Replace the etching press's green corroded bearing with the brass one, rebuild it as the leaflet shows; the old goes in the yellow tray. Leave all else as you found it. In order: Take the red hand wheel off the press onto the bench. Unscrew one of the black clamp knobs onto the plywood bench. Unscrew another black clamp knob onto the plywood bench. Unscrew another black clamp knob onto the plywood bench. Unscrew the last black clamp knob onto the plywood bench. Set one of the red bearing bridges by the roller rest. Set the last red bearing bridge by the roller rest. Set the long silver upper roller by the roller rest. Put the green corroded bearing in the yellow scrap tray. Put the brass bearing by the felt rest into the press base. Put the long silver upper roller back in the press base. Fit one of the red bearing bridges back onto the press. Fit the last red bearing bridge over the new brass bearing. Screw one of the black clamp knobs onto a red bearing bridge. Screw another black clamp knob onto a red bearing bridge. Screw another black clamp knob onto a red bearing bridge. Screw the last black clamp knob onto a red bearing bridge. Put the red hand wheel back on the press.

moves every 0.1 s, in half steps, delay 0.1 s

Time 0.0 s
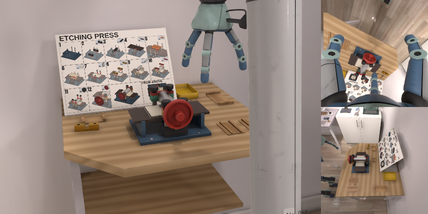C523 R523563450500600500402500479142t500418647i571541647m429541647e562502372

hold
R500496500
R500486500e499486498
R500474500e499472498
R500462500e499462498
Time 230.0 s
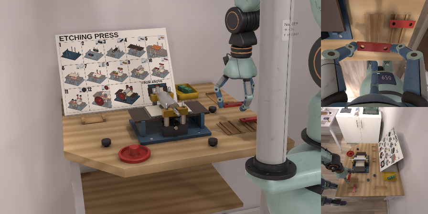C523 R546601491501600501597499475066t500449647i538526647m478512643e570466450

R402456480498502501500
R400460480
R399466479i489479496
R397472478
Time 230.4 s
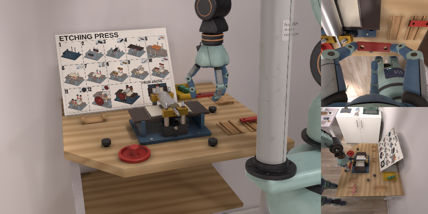C523 R522591486501600500597499474066t500449647i539526647m478512643e565465445

R404484479
R417500484
R439516489
R464526493
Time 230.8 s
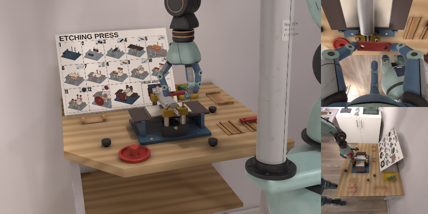C523 R506591483501600500597499474066t500449647i540525647m478512643e557468446

R485522496
hold
hold
hold
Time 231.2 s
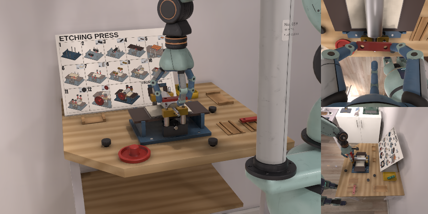C523 R505594482500600500597500474066t500449647i540525647m478512643e554469447

R504504503501496502500
R504510505502494504500
R504512503
R503512501
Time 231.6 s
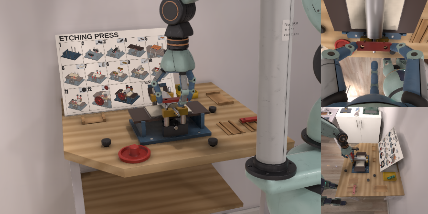C523 R505596483499600500597501476066t500449647i540525647m478512643e554470448

hold
hold
hold
R500510500
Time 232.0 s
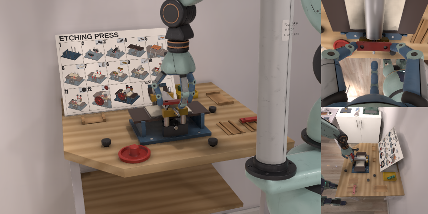C523 R505597483499600500597501477066t500449647i540525647m478512643e554470448

R500520500
R501520502
R501514502
R500508500
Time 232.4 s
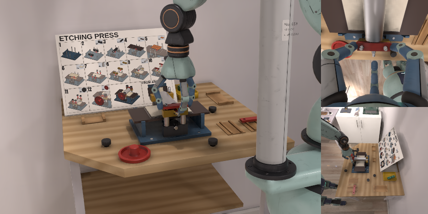C523 R505601483499600500597501477066t500449647i540525647m478512643e552472450

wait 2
Rt499512499i488489498
R501500502500500500500t500504500i497495500
Rt500499500i501500500m499501500
Rt500497500i503501500m497502500
Rt500495500i505502500m495503500
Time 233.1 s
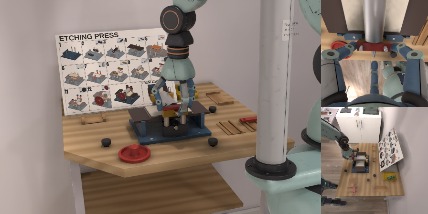C523 R505601483499600501597501477070t500447647i541526647m477513643e552472450

Rt500487500i513505500m476514503
Rt500487500i510504500m475514504
Rt500496500i505502500m479512503
Rt500505499
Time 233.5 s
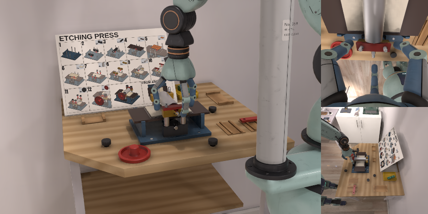C523 R505601483499600501597501477101t500434647i551530647m456525647e552472450

Rt500507500m495503500
Rt500504500
hold
hold
R499488498
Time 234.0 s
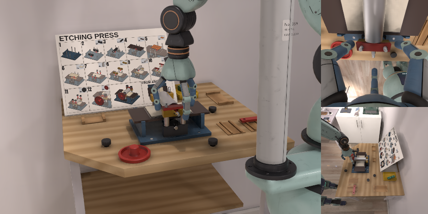C523 R505601483499600501597501477102t500441647i551530647m449529647e552472450

R500472500
R511458504
R524452509
R551466518
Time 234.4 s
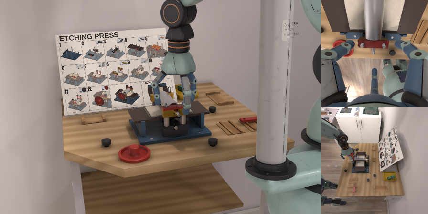C523 R508593484499600501597502477102t500441647i551530647m449529647e557468446

R577486528
R593504534499502498500
R597516536
R597526536
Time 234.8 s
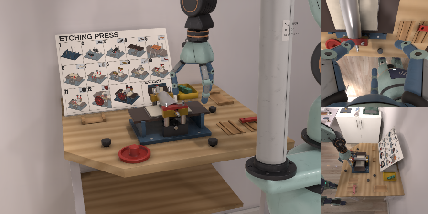C523 R527592491499600500597501476102t500441647i551530647m449529647e566465447

R596530535502502499500
R594534536
R594538536501502497500
R591542535
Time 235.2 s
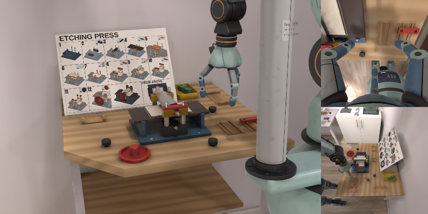C523 R545599498498600501597502475102t500441647i551530647m449529647e571467453

R589546534
R582548530
R574548527499502498500
R551538520
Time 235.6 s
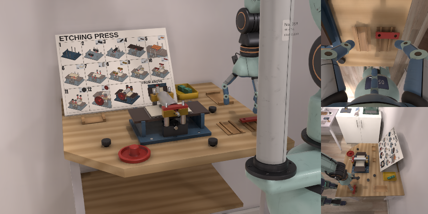C523 R566610505499600500596501474102t500441647i551530647m449529647e576472463

R527528511
R511514504502500499500
hold
hold
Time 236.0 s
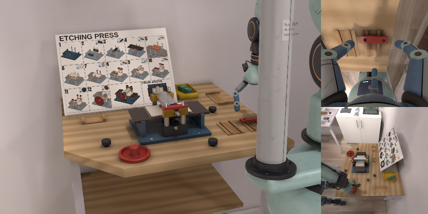C523 R570614507499600500596501473102t500441647i551530647m449529647e577474467

R499510498
R499522498502502499500
R499534498
R499542498499504498500
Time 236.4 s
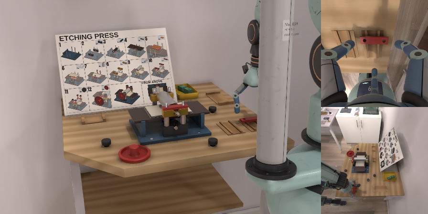C523 R570618507500600501596500473102t500441647i551530647m449529647e576476470

R499534498
R500522500
R500510500
hold
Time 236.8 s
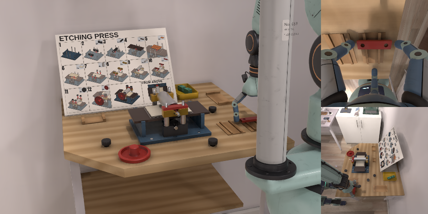C523 R570623506500600500596500471102t500441647i551530647m449529647e575480475

hold
Rt500511500i491494500m510495500
hold
Rt500510500i491494500m509494500
Rt500493500i500500499m510494500
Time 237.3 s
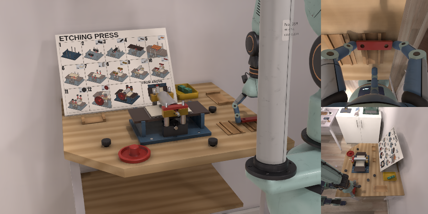C523 R569623506500600500596500471086t500449647i545526647m457525647e575480475

Rt500496500i497497499m502498499
Rt500503500i491493499m507496499
Rt500515499i482489497m513492497
Ri483490497m514492497
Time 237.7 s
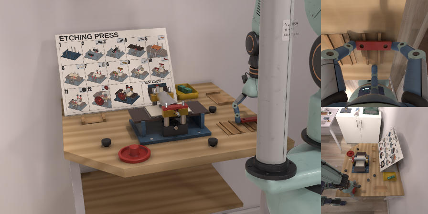C523 R569623506500600500596500471076t500447647i540525646m466519646e575480475

Rt500516498i484487497m512493497
Rt500516498i487484497
Ri489482497
hold
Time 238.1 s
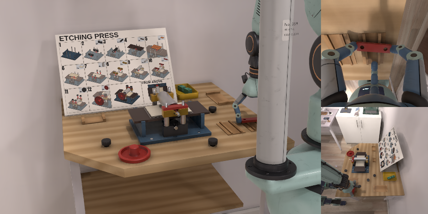C523 R569623506500600500596500471065t500449647i536528646m478513643e575480475

hold
R499494503500498500500i489480496
R497488504500494500500
R493482503500478500500
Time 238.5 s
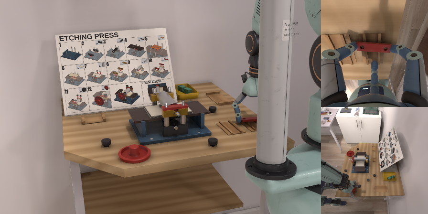C523 R569622507500600500596500473065t500449647i537527646m478513643e575479474

R485476505500458500500
R468470508500438500500i490480496
R455464512500428500500
R443458516500424500500
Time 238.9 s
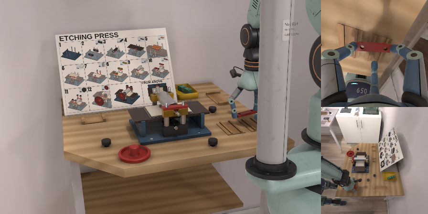C523 R563616509501600501599499516066t500449647i538526646m478513643e573476469

R435458517498424501500
R428458521498424501500
R424460522500424500500
R422460521500424500500
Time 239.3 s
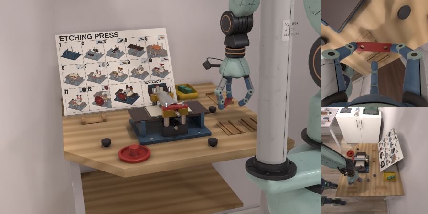C523 R545605514501600501568499574066t500449647i538526646m478513643e568474465

R419460520498422501500
R420462522499424503500
R418464523499424503500i489480496
R418466523498424501500
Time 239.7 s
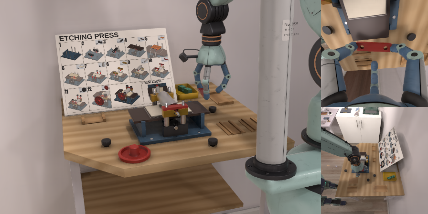C523 R529598518501600500522499597066t500449647i539526646m478513643e562475464

R418470523500422500500
R420472522500424500500
R423476520498424501500
R425480520499422503500
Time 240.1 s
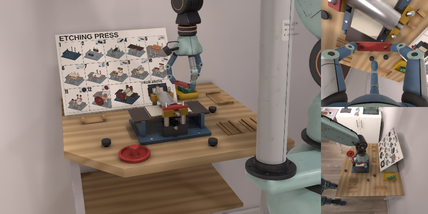C523 R509591523501600500457500590066t500449647i540525646m478513643e554479465

R430488520501424502500
R436494519500424500500
R443502516500428500500
R457512511499434503500
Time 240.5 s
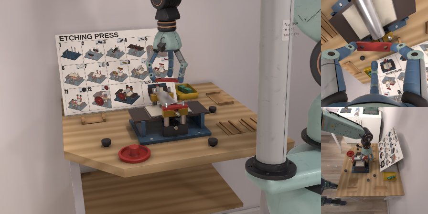C523 R497590526501600501419501558066t500449647i540525646m478513643e546486469

R472518506499442503500
R485518505500458500500
R493514503500474500500
R498506501501488502500
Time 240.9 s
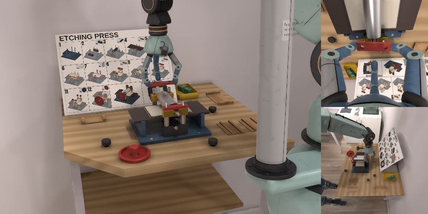C523 R492594528500600500404500527066t500449647i540525646m478513643e543490471

R500500500
hold
R500500500500500500500
hold
R500506500500496500500
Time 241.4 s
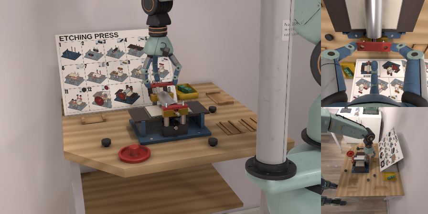C523 R493594528500600500404500526066t500449647i540525646m478513643e543489471

R498512501499494498500
R498514501499496498500
R500514500
hold
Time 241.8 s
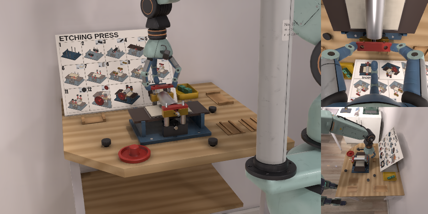C523 R492597528501600500403501523066t500449647i540525646m478513643e542491471

hold
hold
R500510500
R500520500
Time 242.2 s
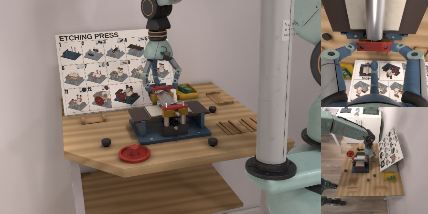C523 R492598528501600500403501523066t500449647i540525646m478513643e542491472

R500520500
R500514500
R500508500
hold
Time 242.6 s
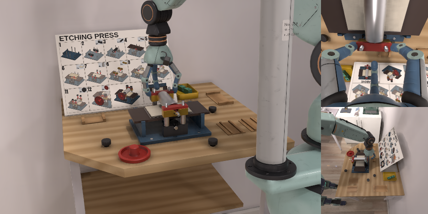C523 R492601528501600500403501523066t500449647i540525646m478513643e541493473

hold
Rt500508499i493492499
Rt500499500i500500501
Rt500498500i502501500m498501500
Rt500496500i504501500m496502500
Rt500490500i509504500m484509502
Rt500487500i513505500m475515503
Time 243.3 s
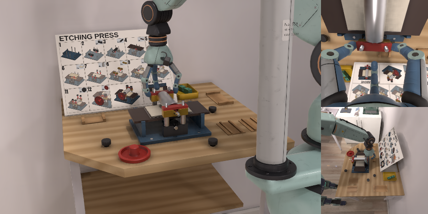C523 R492601528501600500403501523077t500443647i544528647m473515644e541493473

Rt500494500i508502500m477513503
Rt500502500i503500500m485509501
Rt500505500
Ri499499500m497502500
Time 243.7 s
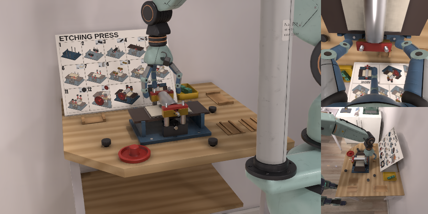C523 R492601528501600500403501523102t500438647i552530647m451528646e541493473

hold
hold
hold
R500488500
R500476500t500506500i495497500m505497500
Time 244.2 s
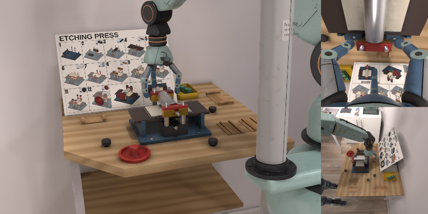C523 R492600528501600500403501523102t500441647i551530647m449529647e542492472

R507464501500496500500t500512500i490494500m511494500
R520458504500488500500i490494500
R546468509500474500500t500507500i490494500m510494500
R571486515500462500500t500504500i490494500m510494500
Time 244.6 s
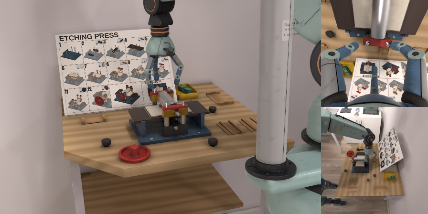C523 R500593529500600501400500509076t500453647i540523647m461522647e546487470

R588504518498454501500t500511500i490494500m510494500
R593518520498448501500t500512500i489494500m510494500
R593528520500448500500t500512500i489494500m510494500
R591536519499450498500t500512500i495497500m504497500
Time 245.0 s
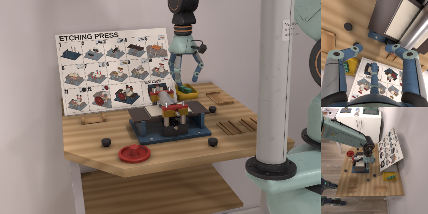C523 R518596533500600500403500476052t500464647i529517647m472516647e555484472

R588546518499452498500t500506500i495497500m505498500
R581554517500456500500t500505500m503498500
R566560513502464499500t500508497i487493496m513493496
R549562510502472499500t500502499i498499499m501499499
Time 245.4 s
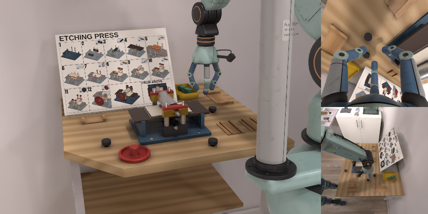C523 R535608537500600500416500446036t500473646i522513646m478513646e561486478

R529550504500484500500i501501500m499501500
R512532503500494500500t500497502m495503502
R504516500t500499501
R500504500502500499500
